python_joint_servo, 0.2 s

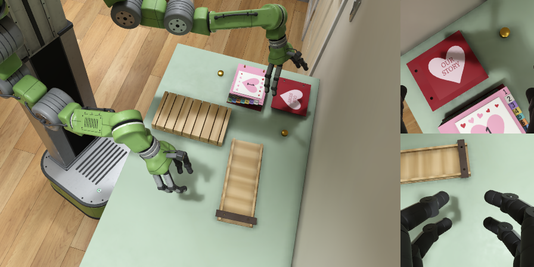R joints -5 -12 75 60 43 -110 114, 621 -113 217, 53 18 -83, 32 -95 0, 40, tips 19 -28 146, 18 28 147, -18 28 146, -18 -28 147. L joints 29 23 52 30 45 -96 76, 674 457 155, 48 -3 -88, -23 -97 -9, 126, tips 19 83 142, 18 -83 141, -18 -83 141, -18 83 141. Torso joints 691. Base. Camera 884 -482 1219, -26 45 -85, 81 58 6
right.servo_j([-0.094, -0.205, 1.311, 1.048, 0.747, -1.911, 1.994])
right.gripper.move(0.040)
right.move_thumb(0.019, -0.028, 0.146)
right.move_index(0.018, 0.028, 0.147)
right.move_middle(-0.018, 0.028, 0.146)
right.move_ring(-0.018, -0.028, 0.147)
left.servo_j([0.513, 0.395, 0.916, 0.519, 0.777, -1.684, 1.322])
left.gripper.move(0.126)
left.move_thumb(0.019, 0.083, 0.142)
left.move_index(0.018, -0.083, 0.141)
left.move_middle(-0.018, -0.083, 0.141)
left.move_ring(-0.018, 0.083, 0.141)
torso.move(0.691)
base.move(0.000, 0.000, 0.000)

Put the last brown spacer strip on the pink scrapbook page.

right.move_index(0.018, 0.028, 0.146)
right.move_middle(-0.018, 0.029, 0.147)
right.move_ring(-0.018, -0.029, 0.147)
left.servo_j([0.508, 0.393, 0.924, 0.512, 0.772, -1.650, 1.493])
left.move_index(0.018, -0.083, 0.142)
left.move_ring(-0.018, 0.083, 0.142)
